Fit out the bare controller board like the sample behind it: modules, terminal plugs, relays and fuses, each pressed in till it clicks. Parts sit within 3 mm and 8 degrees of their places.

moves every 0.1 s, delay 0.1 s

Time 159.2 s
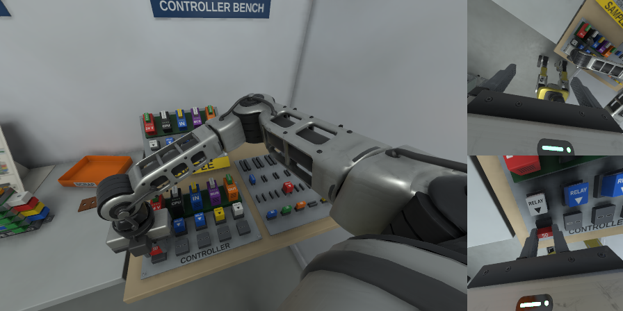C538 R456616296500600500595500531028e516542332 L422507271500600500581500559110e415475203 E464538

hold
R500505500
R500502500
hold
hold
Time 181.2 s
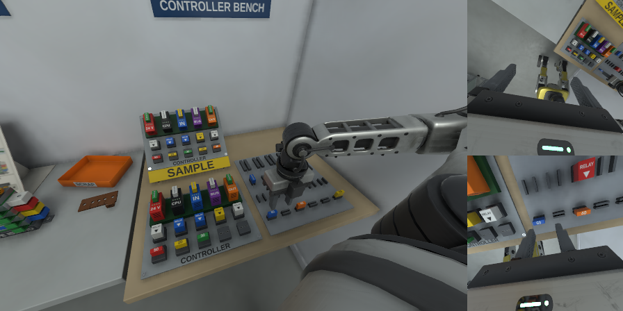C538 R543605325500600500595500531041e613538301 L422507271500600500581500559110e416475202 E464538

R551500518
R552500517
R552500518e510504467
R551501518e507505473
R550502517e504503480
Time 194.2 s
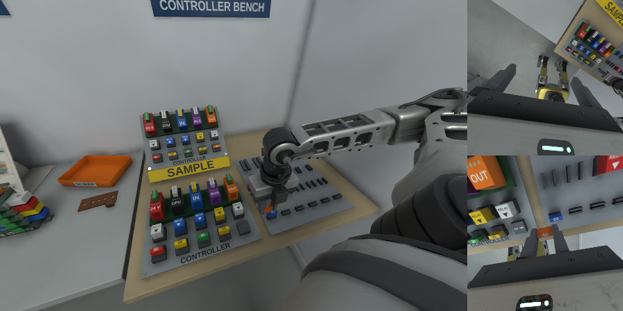C538 R523606318501600500595499531028e593535324 L422507270500600500581500559110e415475202 E464538

R467510487
R475512491
R485511494
R493509497
R498506500
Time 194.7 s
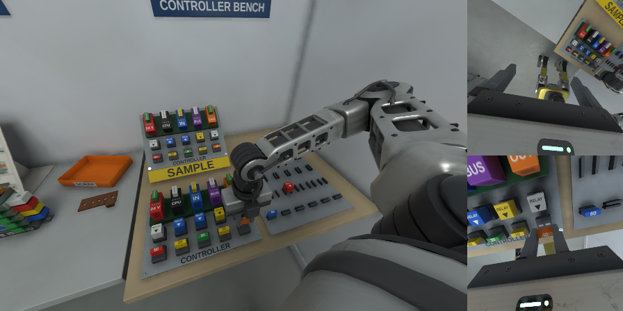C538 R512611313500600500595500531028e578536333 L422507271500600500581500559110e416475202 E464538

hold
R500501500
hold
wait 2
R501502500
R501504500
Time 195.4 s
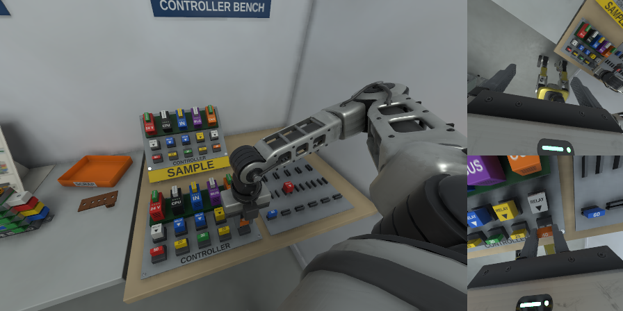C538 R512613314500600500595500531028e578536333 L422507271500600500581500559110e415475202 E464538

R501508500
R500512500
R500513500
R500513500
R500511500
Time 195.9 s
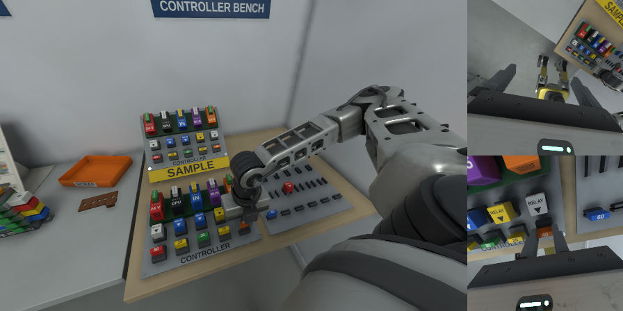C538 R512616314500600501595500531028e577538334 L422507271500600500581500559110e415475203 E464538

hold
R500506500
R500503500
R500502500
hold
hold
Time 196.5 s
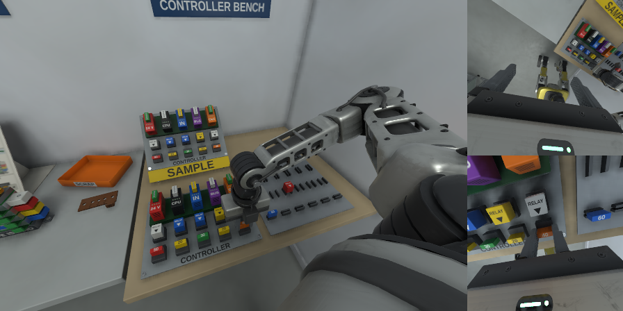C538 R512616314500600500595500531028e577538334 L422507271500600500581500559110e415475202 E464538

R500500500
hold
hold
hold
R500500500500500500513
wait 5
R500494500
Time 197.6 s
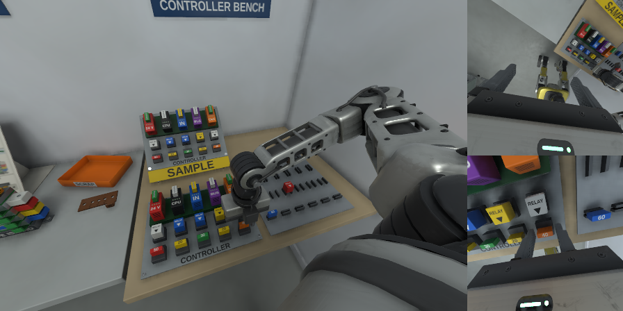C538 R512616314500600500595500531041e577538334 L422507271500600500581500559110e415475202 E464538

R500486500
R501476500
R502468502
R507460509
R513457516
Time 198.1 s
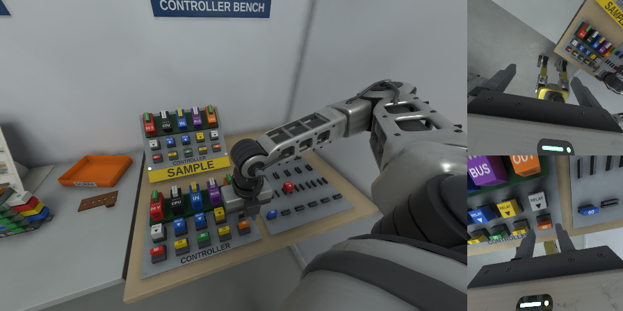C538 R513604314500600500595500531041e582533331 L422507270500600500581500559110e415475202 E464538

R521462524
R527470531
R530479535
R530485535
R527491531
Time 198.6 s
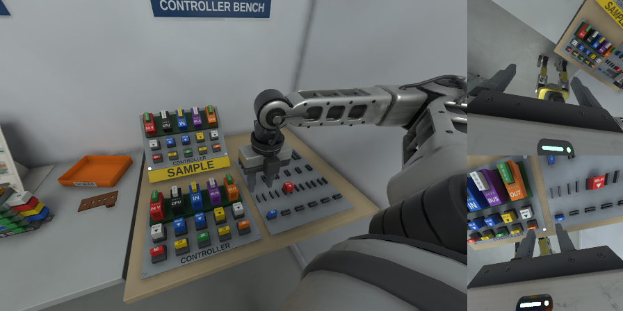C538 R525587329500600500595500531041e598533320 L422507270500600500581500559110e415475202 E464538

R522495525
R516498518
R510499512
R505499506
hold
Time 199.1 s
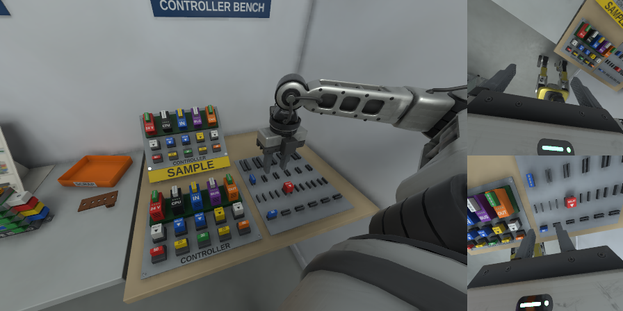C538 R535585340500600500595500531041e603534316 L422507271500600500581500559110e415475202 E464538

hold
hold
hold
hold
hold
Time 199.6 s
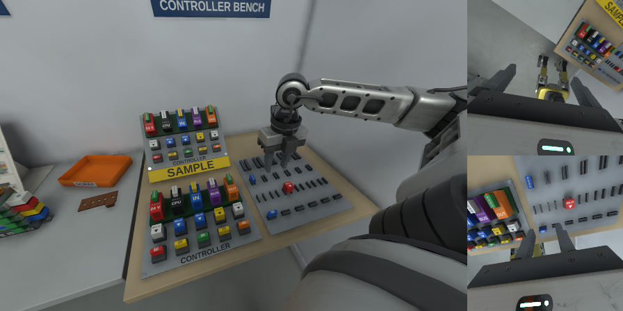C538 R535585340500600500595500531041e603534316 L422507270500600500581500559110e415475202 E464538

hold
hold
hold
hold
hold
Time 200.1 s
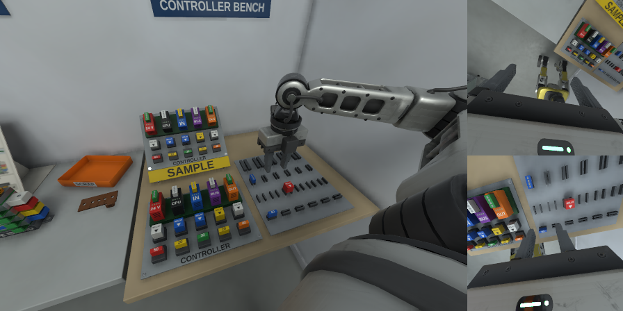C538 R535585340500600500595500531041e603534316 L422507271500600500581500559110e415475202 E464538

done
